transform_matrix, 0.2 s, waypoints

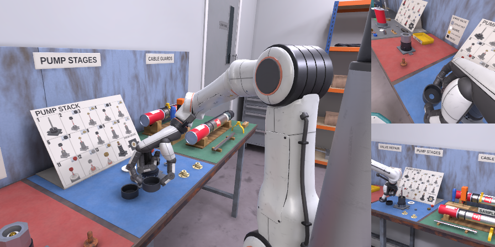R 473 54 876, -29 23 -93, 62 78 0, 33, tips 22 29 164, 22 104 165, 9 62 94, -14 58 84, -30 58 76. Camera -103 382 1281, 75 -60 -30, -62 -79 3
matrix: -0.729 0.622 -0.285 0.473 0.578 0.783 0.230 0.054 0.366 0.003 -0.930 0.876; gripper: 0.033; thumb: 0.022 0.029 0.164; index: 0.022 0.104 0.165; middle: 0.009 0.062 0.094; ring: -0.014 0.058 0.084; little: -0.030 0.058 0.076

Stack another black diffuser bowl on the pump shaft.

matrix: -0.661 0.705 -0.258 0.488 0.655 0.710 0.260 0.051 0.366 0.003 -0.930 0.926; gripper: 0.017; thumb: 0.022 0.035 0.163; index: 0.023 0.099 0.164; middle: 0.009 0.063 0.090; ring: -0.014 0.059 0.082; little: -0.030 0.059 0.073
